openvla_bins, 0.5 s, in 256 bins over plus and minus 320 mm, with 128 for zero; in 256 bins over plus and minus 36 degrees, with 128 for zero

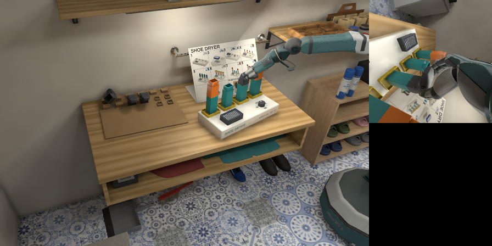R 322 -238 1467, -38 23 90, -82 37 -44, 48, tips 15 15 125, 24 78 125, 7 79 125. Base. Camera 1751, 1 -78 -62

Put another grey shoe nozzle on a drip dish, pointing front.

128 123 124 128 128 128 143 128 129 128 128 128 128 128 128 128 128 128 128
